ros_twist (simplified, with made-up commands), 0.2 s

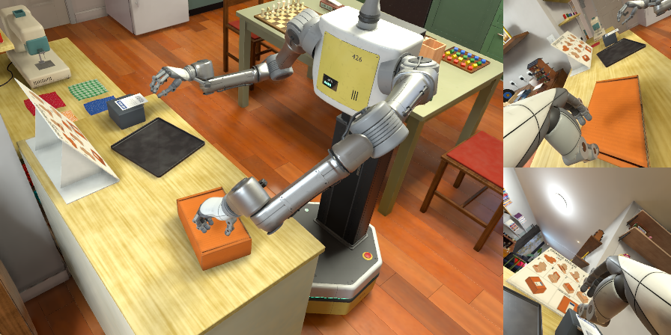R 462 -625 134, 83 -7 -55, 55 -6 84, 21, tips 16 33 134, 25 70 136, 7 70 136, -11 44 72. L 724 74 135, -7 0 -100, -36 93 2, 44, tips 14 -21 134, 25 -81 135, 6 -81 136, -11 -82 131. Camera 1231 710 1096, -52 -53 -67, -74 68 4

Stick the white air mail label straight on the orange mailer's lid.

right_twist: {linear: {x: -0.078, y: -0.211, z: -0.035}, angular: {x: -0.05, y: -0.06, z: 0.02}}
right_gripper: {position: 0.021}
right_thumb: {thumb_x: 0.000, thumb_y: 0.000, thumb_z: 0.000}
right_index: {index_x: 0.000, index_y: 0.000, index_z: 0.000}
right_middle: {middle_x: 0.000, middle_y: 0.000, middle_z: 0.000}
right_ring: {ring_x: 0.000, ring_y: 0.000, ring_z: 0.000}
left_twist: {linear: {x: 0.071, y: 0.011, z: 0.004}, angular: {x: 0.26, y: 0.16, z: -0.51}}
left_gripper: {position: 0.044}
left_thumb: {thumb_x: 0.000, thumb_y: 0.000, thumb_z: 0.000}
left_index: {index_x: 0.000, index_y: 0.000, index_z: 0.000}
left_middle: {middle_x: 0.000, middle_y: 0.000, middle_z: 0.000}
left_ring: {ring_x: 0.000, ring_y: 0.000, ring_z: 0.000}
